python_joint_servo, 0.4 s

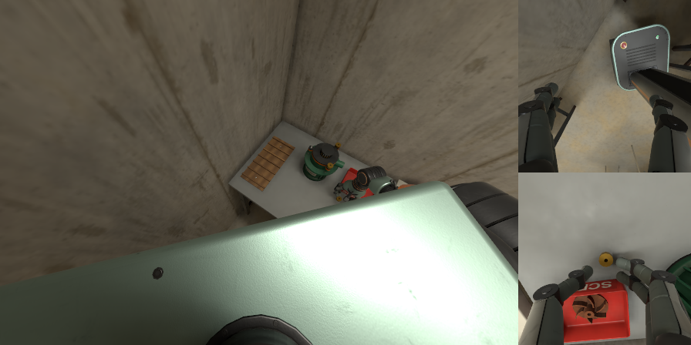R joints -25 42 89 42 -64 -36, 272 -477 56, 0 -1 -100, 82 58 0, 33, tips 0 -25 146, 12 24 146, -12 24 146. L joints -58 10 116 6 -58 80, 69 275 54, 0 0 -100, -27 -96 0, 126, tips 0 75 146, 12 -74 147, -12 -74 147. Torso joints 907. Base. Camera 110 -15 867, 42 -10 -90, -23 -97 0
right.servo_j([-0.432, 0.728, 1.554, 0.726, -1.125, -0.626])
right.gripper.move(0.033)
right.move_thumb(0.000, -0.025, 0.146)
right.move_index(0.012, 0.024, 0.146)
right.move_middle(-0.012, 0.024, 0.146)
left.servo_j([-1.006, 0.177, 2.016, 0.110, -1.005, 1.389])
left.gripper.move(0.126)
left.move_thumb(0.000, 0.075, 0.146)
left.move_index(0.012, -0.074, 0.147)
left.move_middle(-0.012, -0.074, 0.147)
torso.move(0.907)
base.move(0.000, 0.000, 0.000)

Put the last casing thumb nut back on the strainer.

right.servo_j([-0.430, 0.726, 1.546, 0.728, -1.121, -0.661])
right.move_index(0.012, 0.025, 0.146)
left.move_thumb(0.000, 0.075, 0.145)
